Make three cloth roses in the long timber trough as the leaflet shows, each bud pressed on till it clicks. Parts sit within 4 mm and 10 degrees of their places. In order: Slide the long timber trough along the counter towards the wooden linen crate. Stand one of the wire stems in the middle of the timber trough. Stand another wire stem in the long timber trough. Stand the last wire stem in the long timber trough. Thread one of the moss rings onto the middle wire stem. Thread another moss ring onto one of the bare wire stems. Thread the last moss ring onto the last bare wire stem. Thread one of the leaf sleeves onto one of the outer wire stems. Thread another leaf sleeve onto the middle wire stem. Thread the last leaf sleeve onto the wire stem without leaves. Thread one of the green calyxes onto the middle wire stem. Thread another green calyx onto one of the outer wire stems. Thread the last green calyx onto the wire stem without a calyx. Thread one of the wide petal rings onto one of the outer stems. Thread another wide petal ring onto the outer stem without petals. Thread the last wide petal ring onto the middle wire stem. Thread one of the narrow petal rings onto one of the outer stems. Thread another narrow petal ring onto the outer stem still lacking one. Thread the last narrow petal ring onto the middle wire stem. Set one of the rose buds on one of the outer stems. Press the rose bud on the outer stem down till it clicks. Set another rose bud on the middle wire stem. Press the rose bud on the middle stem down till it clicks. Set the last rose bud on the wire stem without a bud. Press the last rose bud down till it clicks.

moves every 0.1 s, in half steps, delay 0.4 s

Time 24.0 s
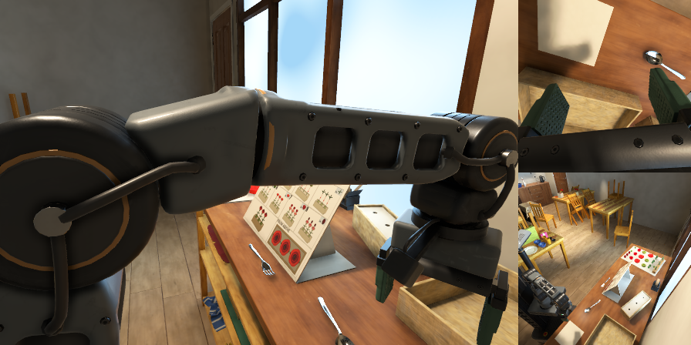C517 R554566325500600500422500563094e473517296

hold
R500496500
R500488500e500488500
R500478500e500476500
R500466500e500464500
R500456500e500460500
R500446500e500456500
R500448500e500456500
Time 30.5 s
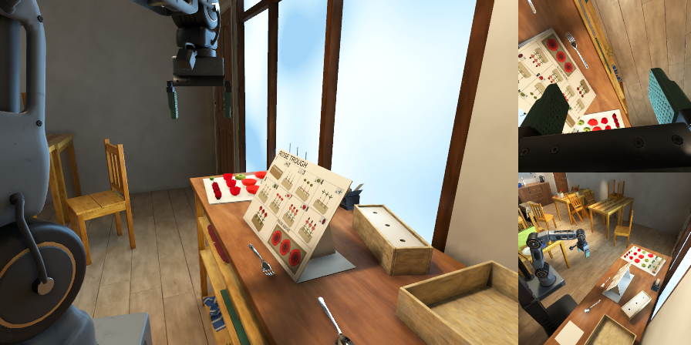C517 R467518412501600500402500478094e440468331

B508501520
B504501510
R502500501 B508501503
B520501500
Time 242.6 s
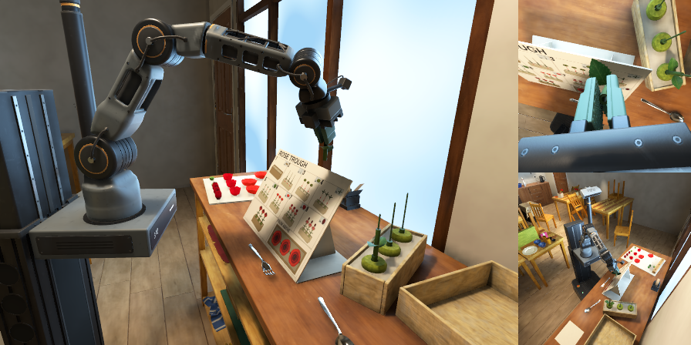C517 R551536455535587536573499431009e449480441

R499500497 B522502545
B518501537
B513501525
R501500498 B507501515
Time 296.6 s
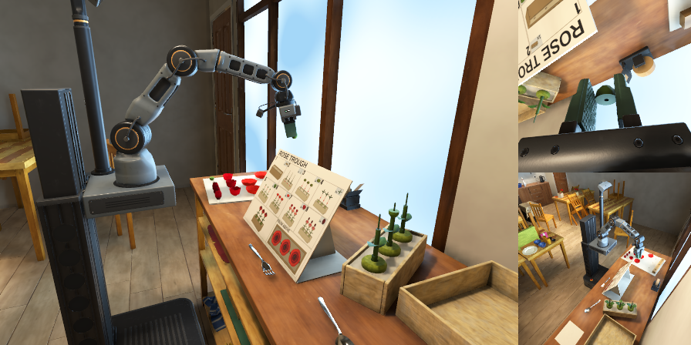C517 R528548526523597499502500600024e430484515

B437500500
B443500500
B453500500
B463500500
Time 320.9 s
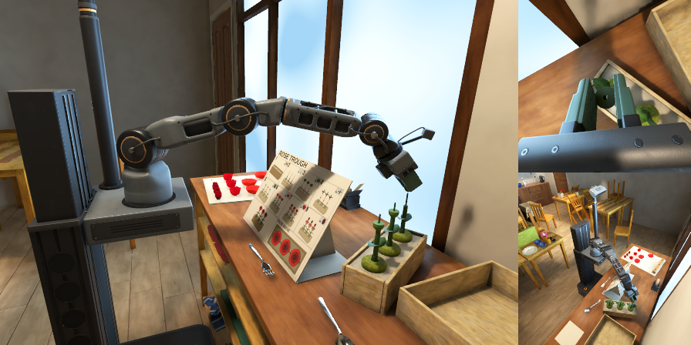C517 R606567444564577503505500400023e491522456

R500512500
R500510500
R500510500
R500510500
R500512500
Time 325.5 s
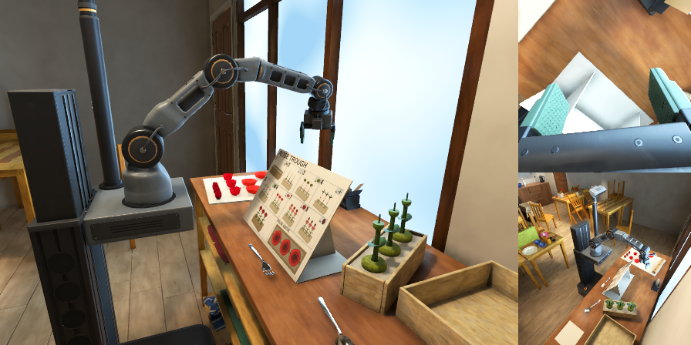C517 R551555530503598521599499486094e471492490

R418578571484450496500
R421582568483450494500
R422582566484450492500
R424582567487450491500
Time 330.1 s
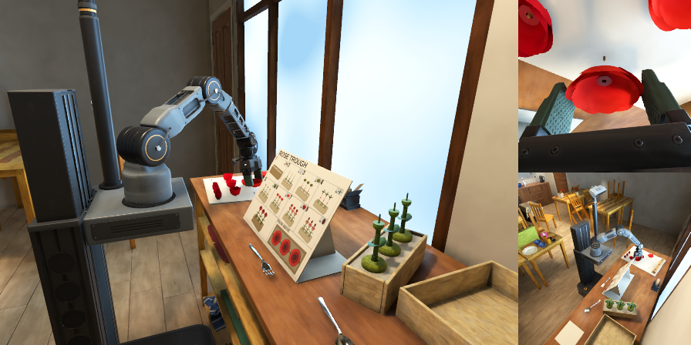C517 R498607577519598491546499589078e453504525

R532386427497496501500
R534386427497496501500
R533388425500496500500
R536392419500496500500
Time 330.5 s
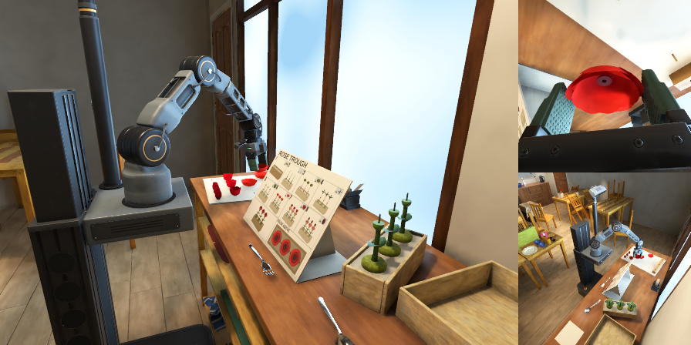C517 R504584563519598492543499590078e450488511

R540402410498496499500
R545414404497496501500
R549430393499494502500
R552446385500494500500
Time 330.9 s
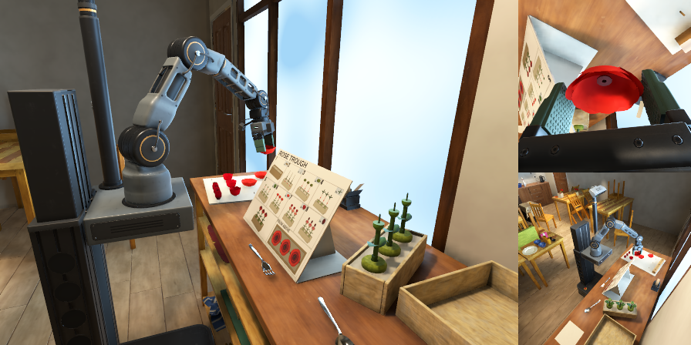C517 R511560547519598492540499592078e445478497

R554464377
R557478376498496499500
R558492375498496499500
R559498373498496499500
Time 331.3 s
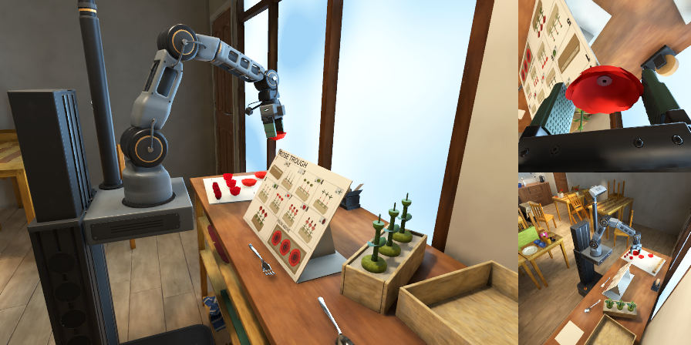C517 R521545526519598493536500593078e442473485

R558500375498496499500
R558500375498496499490
R559502373500496500490
R560500371500496500490
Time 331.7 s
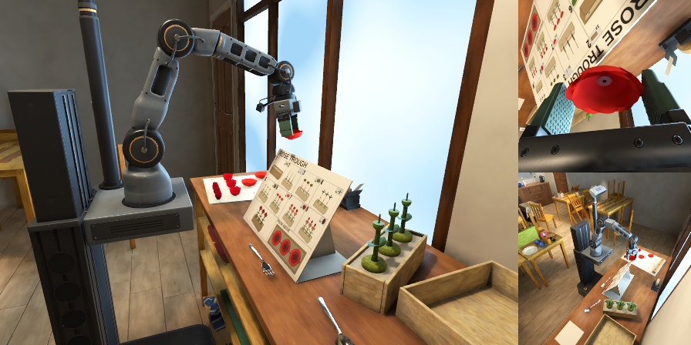C517 R533542499519598493533500594073e444472478

R559500373498496499490
R559502373498494499500
R560504371
R560508371498496499500
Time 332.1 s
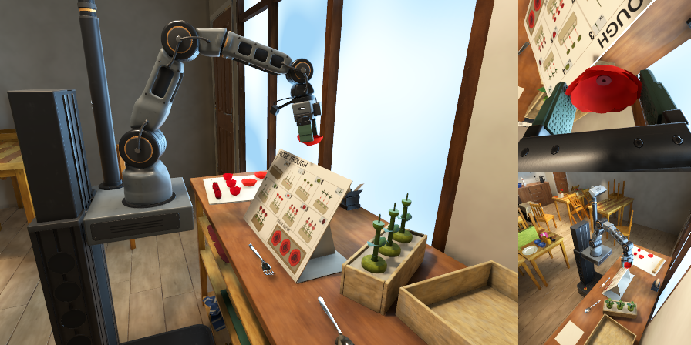C517 R545542473519598494530500595075e452475471

R561516374499496497500
R560526376499496497500
R558542379500496500500
R553558388500496500500
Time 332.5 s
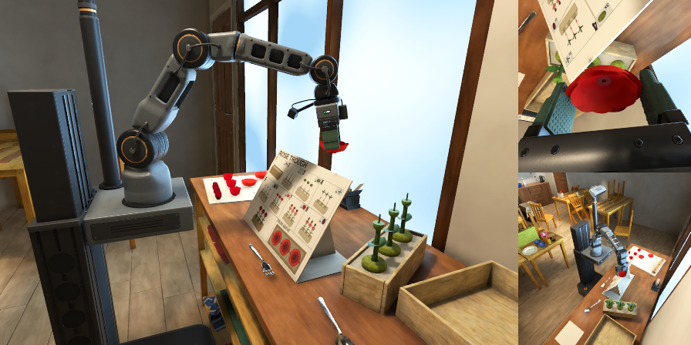C517 R557543446519598495527500596075e463483462

R545572404498496499500
R536576422499496497500
R527566446
R517550466
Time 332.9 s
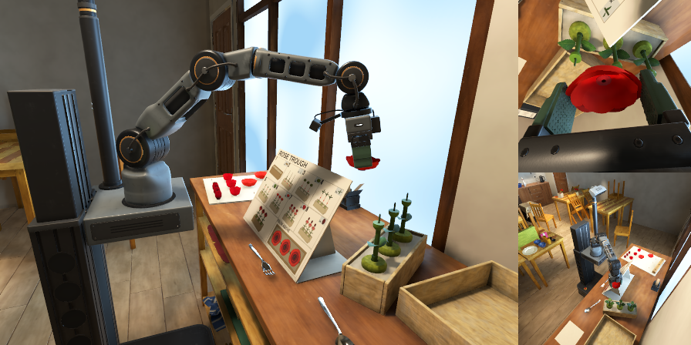C517 R568550422519598496524500597075e477499450

R509528487
R504512497
hold
hold
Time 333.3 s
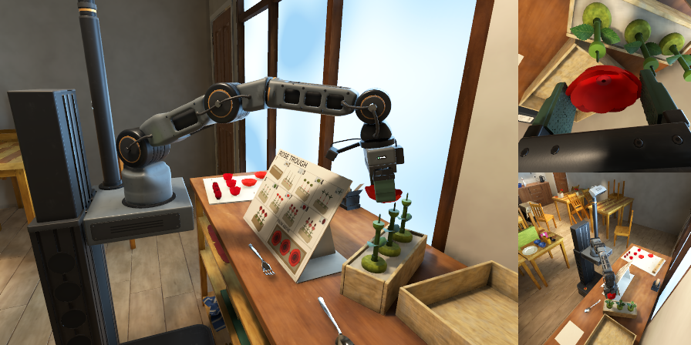C517 R573564409520598496522500598074e484515442

R499502502
R495504502
R493506501
R493508501
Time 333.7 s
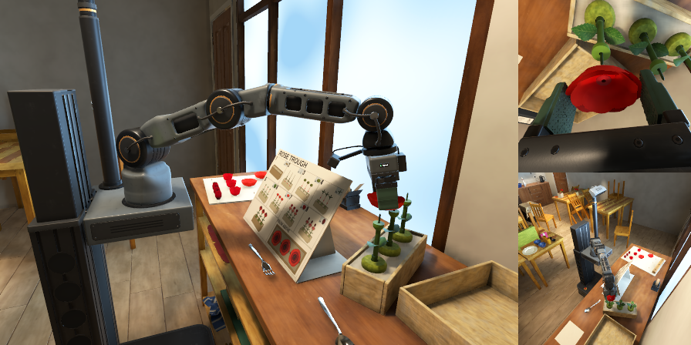C517 R574565409520598496522500598074e484516442

R495510502
R496510503
R499510502
R500510500
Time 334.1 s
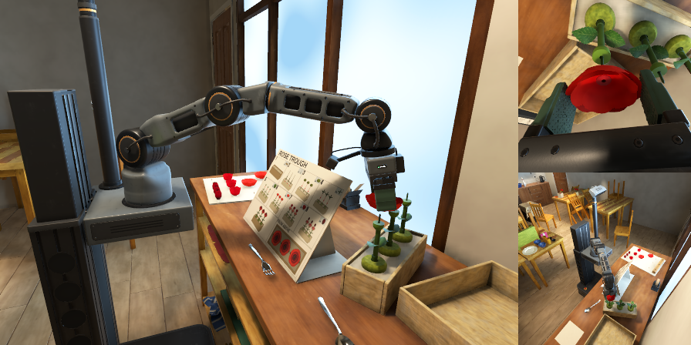C517 R573566409521598496522500598074e483514442

R500512500
R500512500
R500512500
R500510500
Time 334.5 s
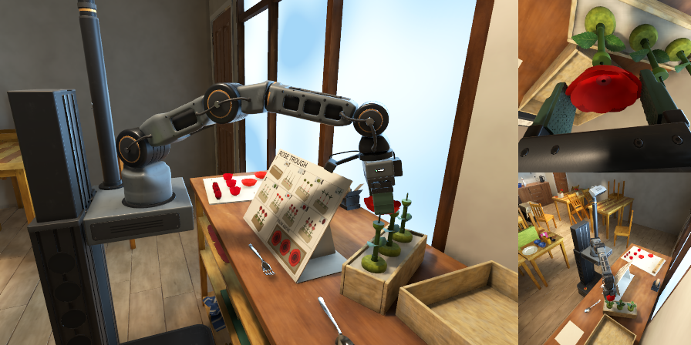C517 R572568409521598496522500598074e483513443

R500510500
R500510500
R500510500
R500510500
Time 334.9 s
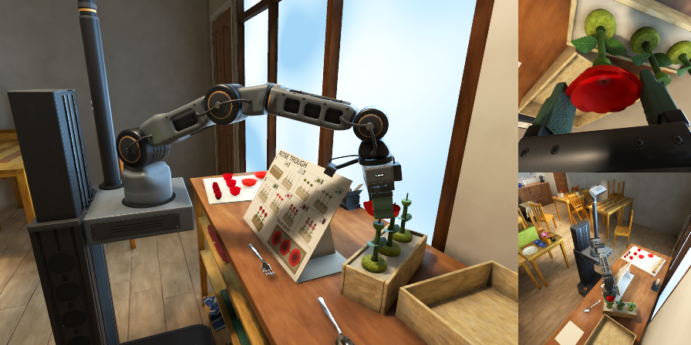C517 R572571409520598496522500598074e483514442

R500508500500498500515
hold
hold
hold
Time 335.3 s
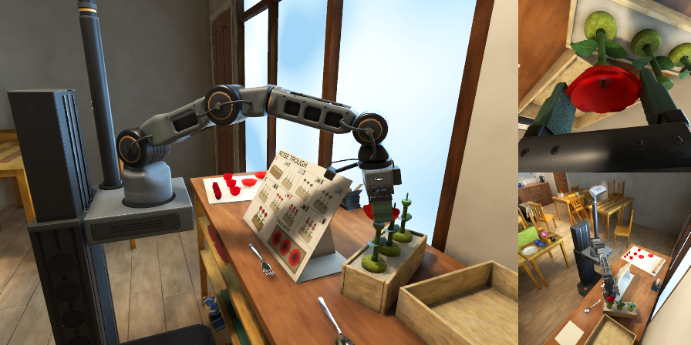C517 R572573409520598496522500598074e483514442

hold
hold
hold
hold
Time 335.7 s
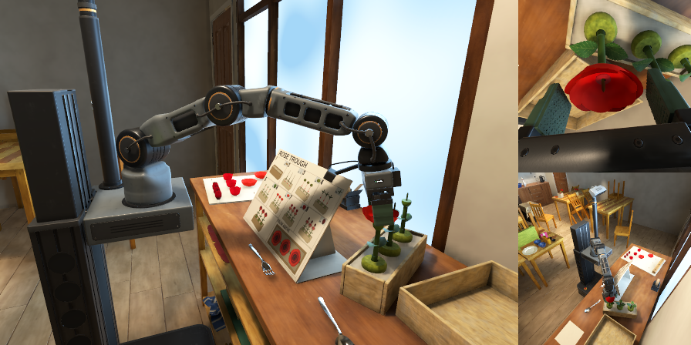C517 R572574409520598496521500598089e483514442

R499478502
R499454506499498502500
R499438529500490504500
R497440556501478507504
R495442587502464510500
R492442610500456513500
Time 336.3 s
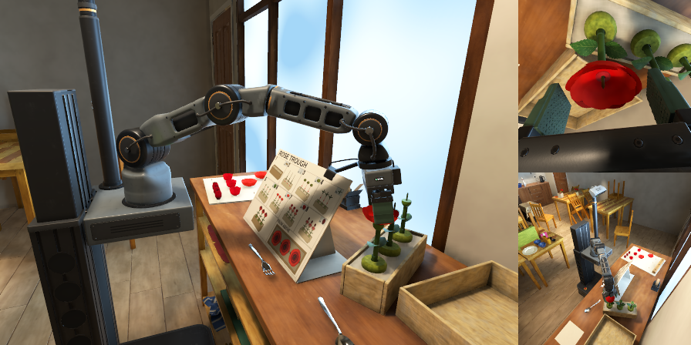C517 R572569409520598496521500598089e483513443

R485450624499450515500
R478462630499448515500
R469470630496446516500
R460478630496446516500
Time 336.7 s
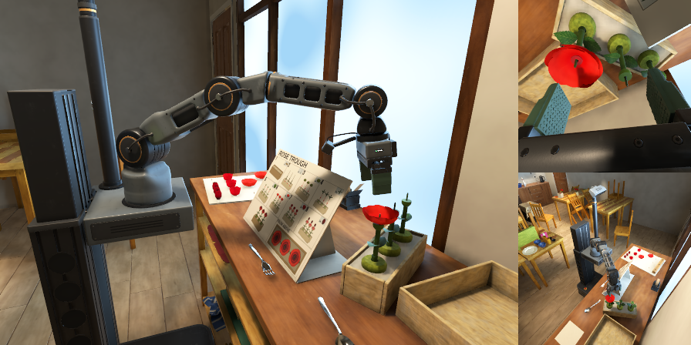C517 R571557426514599500498500600089e482507450

R453486631495446515500
R448492628493448514500
R447496625491448513500
R445500624491448513500
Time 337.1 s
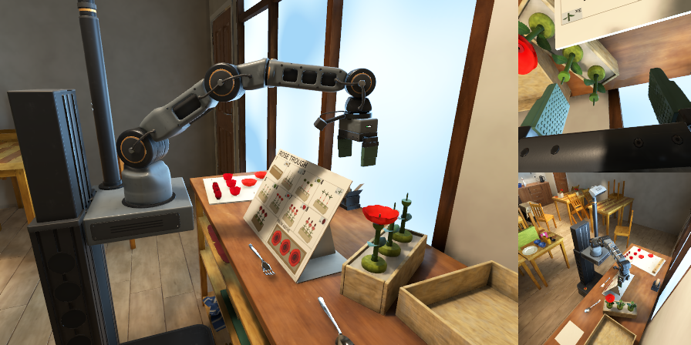C517 R566550449504600501465501594093e480501459

R443500624490448511500
R444500622488448510500
R446500623487448509500
R446502623487448509500
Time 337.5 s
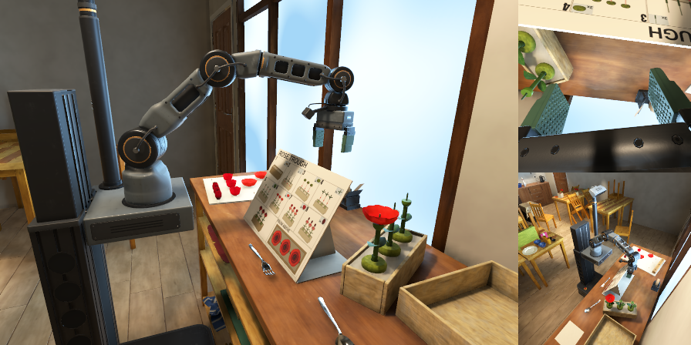C517 R554549479494600493429500570093e473491474

R447506621487448507500
R445512620487448505500
R446522618485446504500
R445532616486446502500
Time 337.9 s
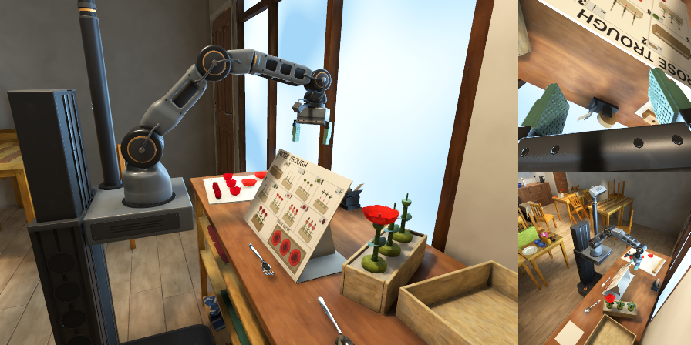C517 R543549505492598481408500539093e467487487

R445542611484446501500
R445550607485446499500
R444562604486446497500
R446568600487448496500
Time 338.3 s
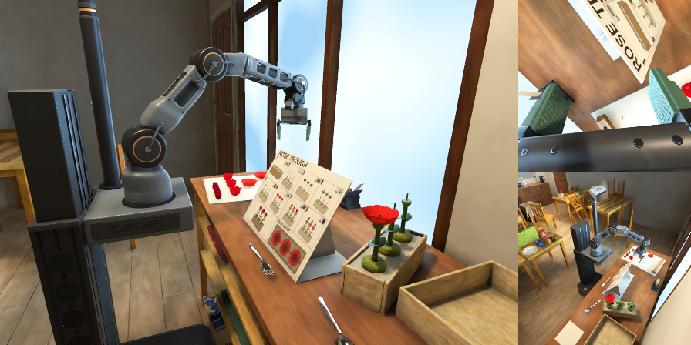C517 R531553530500595469400500501093e462488499

R447572599487448494500
R447574599487448494500
R445576598488448492500
R447574597489448490500
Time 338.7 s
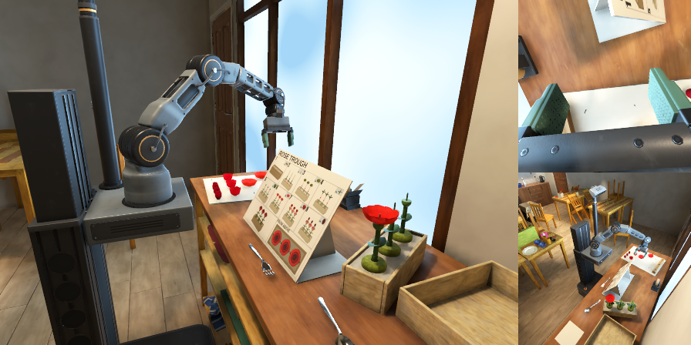C517 R519565552515591461407500463093e457493512

R447574599490448488500
R448574599492448489500
R447574601493448487500
R449574598495450487500
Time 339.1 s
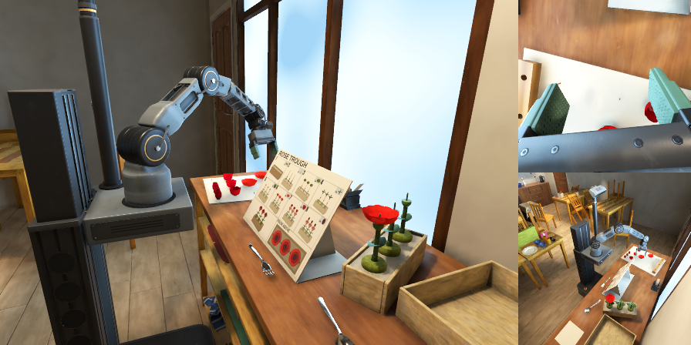C517 R508581573535586462427499431093e451502525

R453572590497454487500
R462564577498462490500
R473554554499472493500
R484542532500484496500
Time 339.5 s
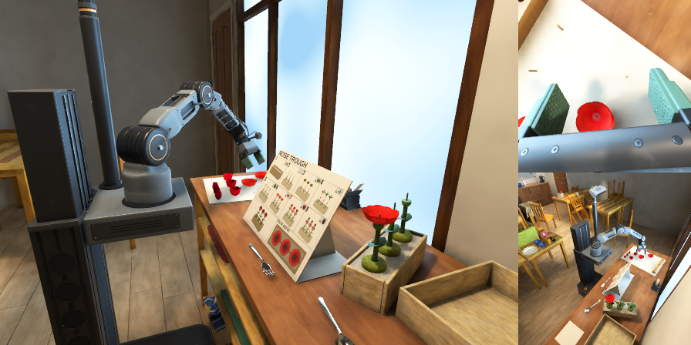C517 R496597593555579474457499410093e443515537

R495524515501492498500
hold
hold
R501498498
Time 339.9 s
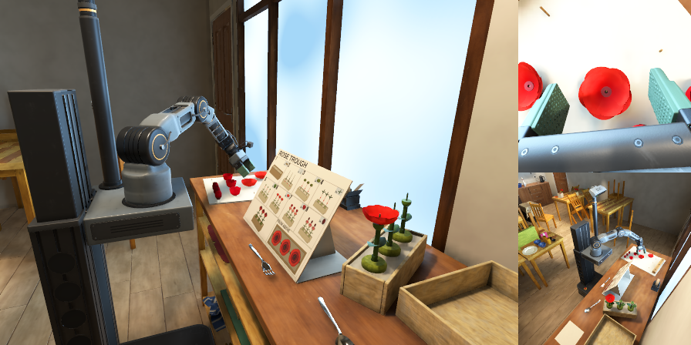C517 R490608605563576485477500403093e438527543

R501502498
R505516498
R508532497
R507540499
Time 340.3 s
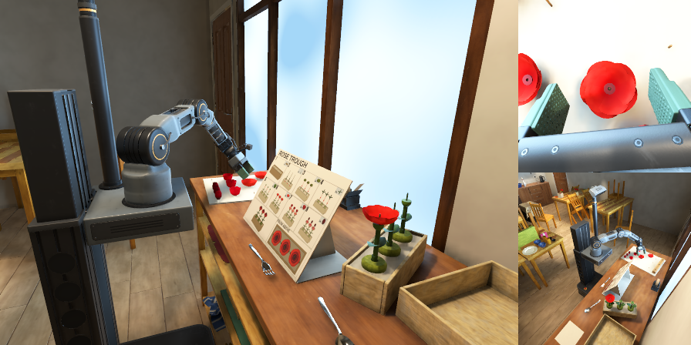C517 R490609606564576486479500402093e438527543

R503536499
R500522500
hold
hold
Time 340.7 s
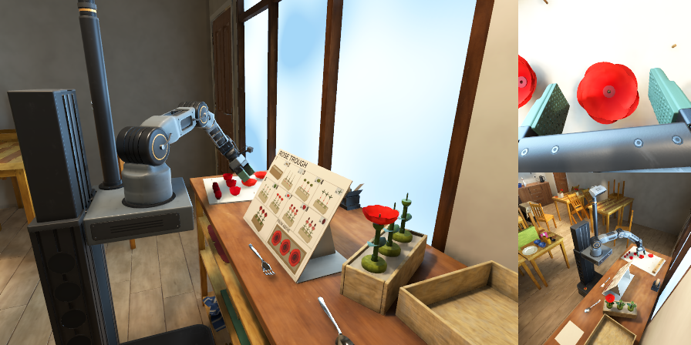C517 R491615606564576486478500402093e439532543

R500500500500500500460
R500500500500500500460
R500500500500500500460
hold
hold
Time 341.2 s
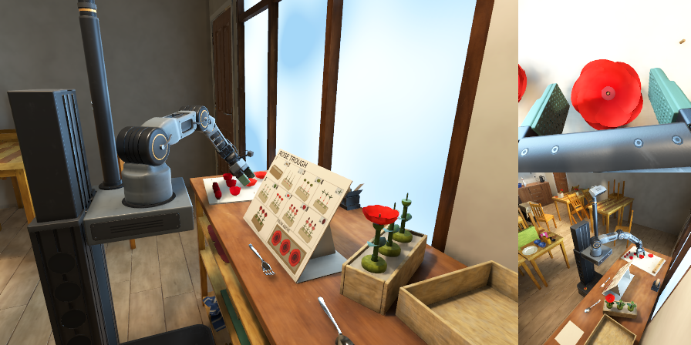C517 R491618606564576486478500402093e439534544

R501500498500500500460
R500500500500500500460
R502500501500500500490
R502500501500500500490
R502500501500500500490
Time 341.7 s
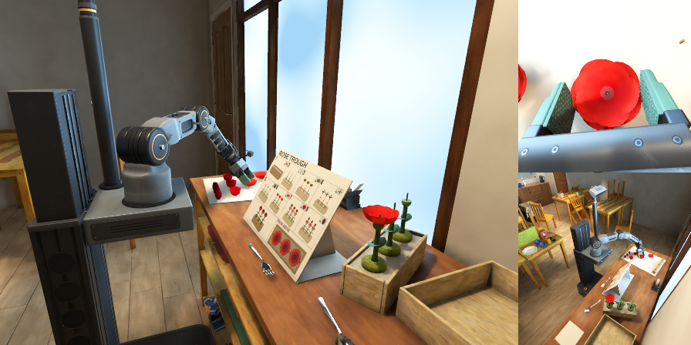C517 R491618606564576486478500402073e439534544

hold
hold
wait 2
R502476501
R504450497
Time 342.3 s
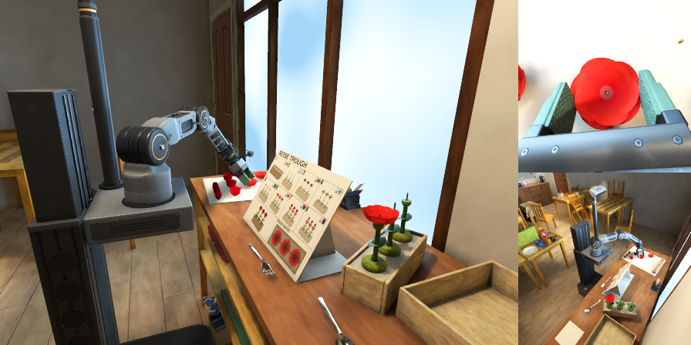C517 R491618606564576485478499402073e439534544

R517434479
R532434458
R553430435500502500500
R566426417500504500500
R574424405
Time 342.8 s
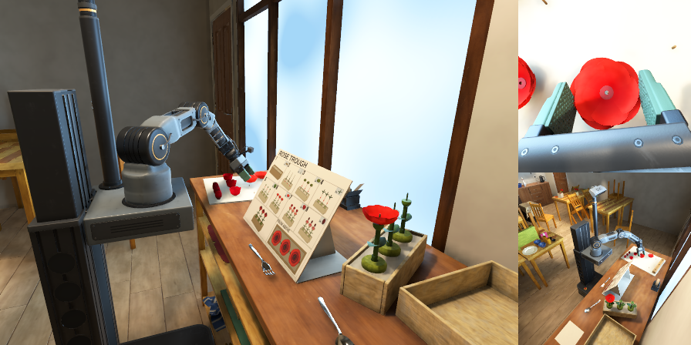C517 R492609604564576486479500402073e439526542

R577426404500504500500
R576428406
R576428406498504499500
R574428405
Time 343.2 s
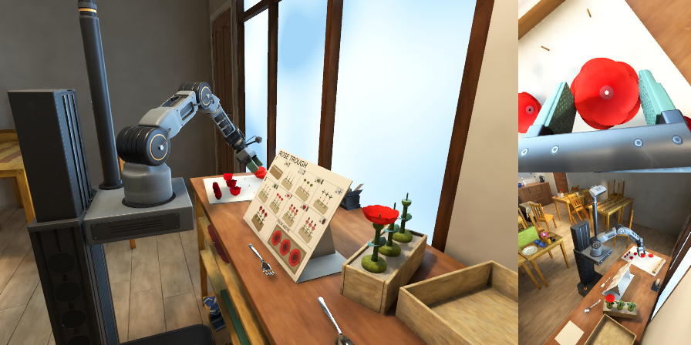C517 R503596591564576485477500403073e443512535

R573428407500504500500
R575428408
R576430406500504500500
R576434401
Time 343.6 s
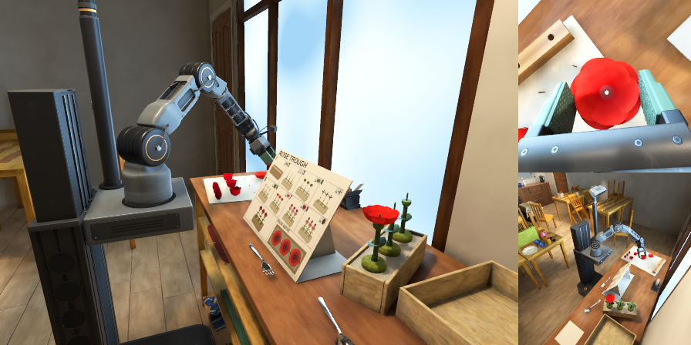C517 R521579569563576484475500403073e450494518

R575440399
R573450393500502500500
R571460388498504499500
R568472382
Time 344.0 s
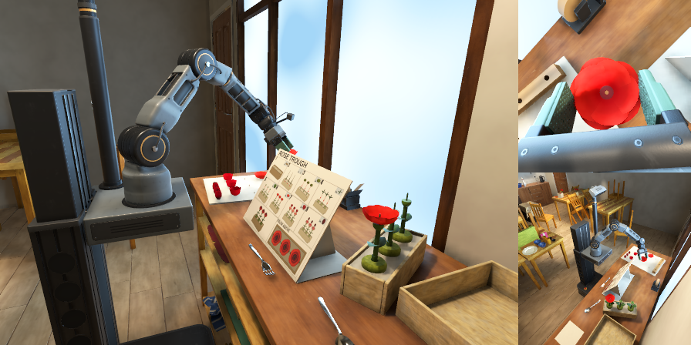C517 R535566552563576483473500404073e452487508

R565484378501504498500
R562496375
R560504376500504500500
R556510374
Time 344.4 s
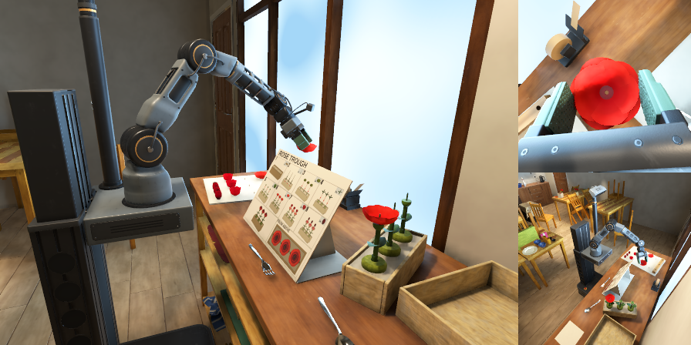C517 R552556526562576481472499404073e455482494

R556510374
R555512371499502497500
R556514374499504497500
R556514374
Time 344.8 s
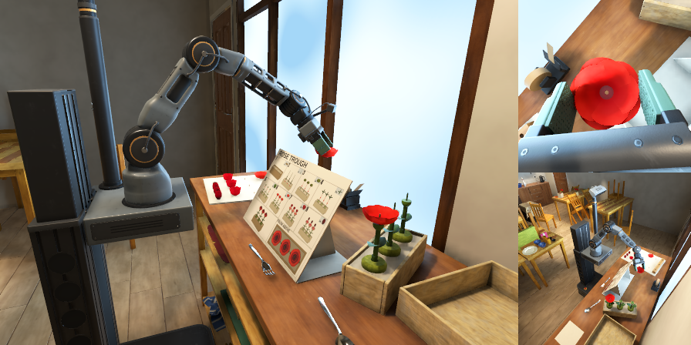C517 R563556503562576480469500405073e459482486

R557512376500504500500
R553512388
R550512404
R544512430
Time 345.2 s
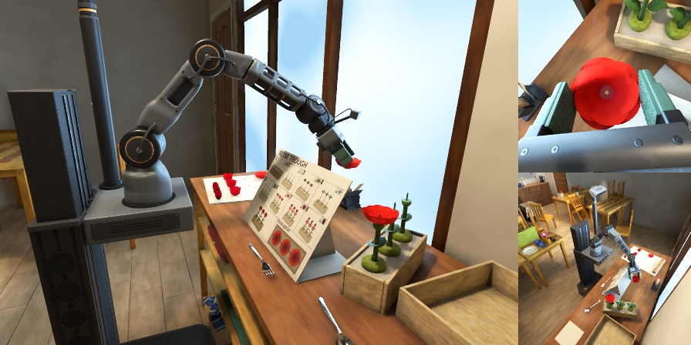C517 R576559472562576479468500405073e468486475

R536512455
R521508481
R507502495500502500500
hold
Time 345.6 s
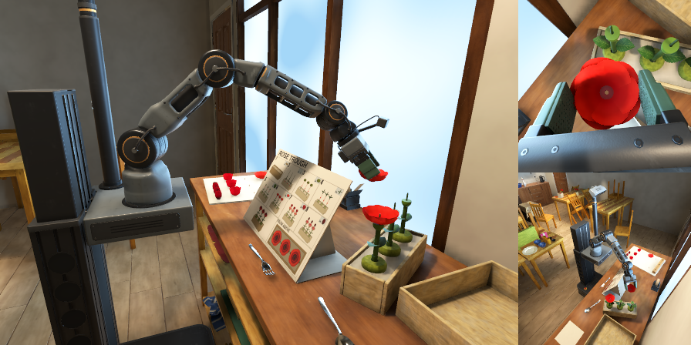C517 R587562452561576478467500406073e476494466

hold
hold
hold
R523500494
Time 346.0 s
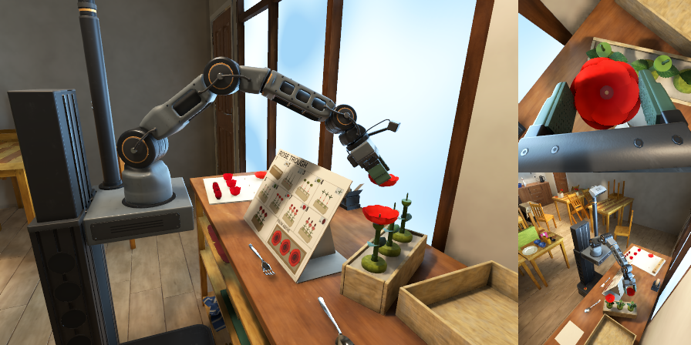C517 R589563449561576478466500406073e478497465

R548500484
R565502477
R565502477499500497500
R552506481
R538512486
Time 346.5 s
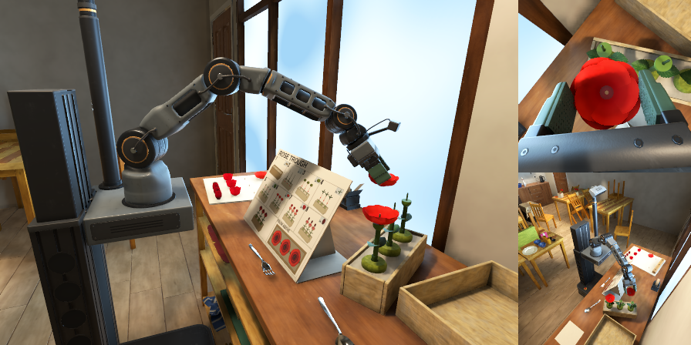C517 R592563448561576478466500406073e482502464

R520510492
hold
hold
hold
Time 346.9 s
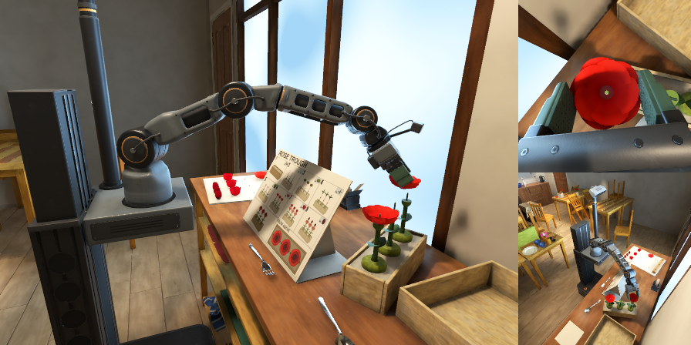C517 R604564444561576478466500406073e490517462

hold
R500504500
R500508500
R500512500
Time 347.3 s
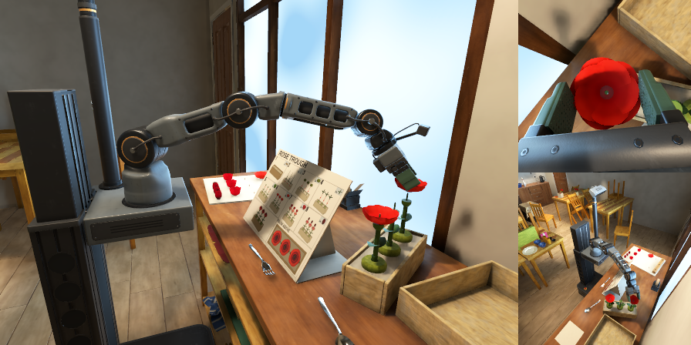C517 R605565443562575477466500406073e490519462

R500512500
R500500500
R500500500
hold
hold
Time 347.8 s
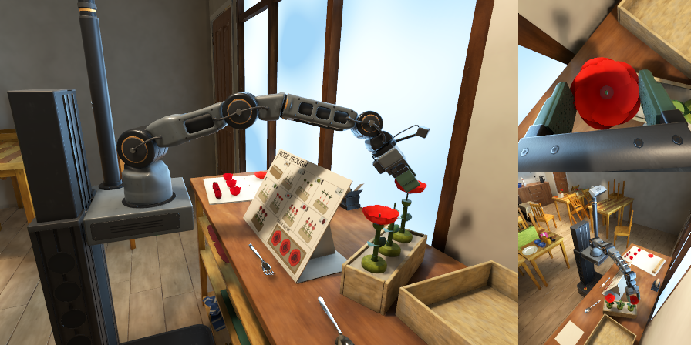C517 R605566443562575477466500406073e490519462

hold
hold
R494488504
R484478505
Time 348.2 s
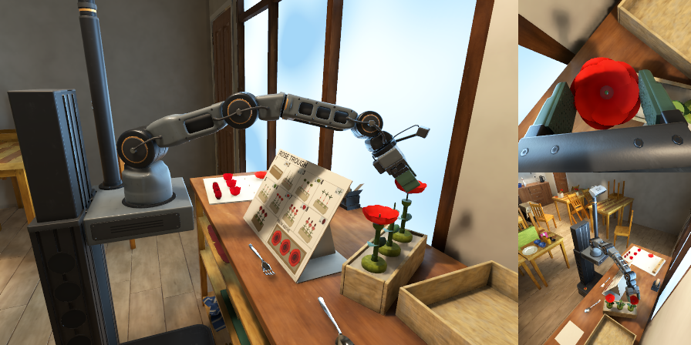C517 R605566443562575477466500406073e490519462

R470478512
R457492514
R451500518
R449500517
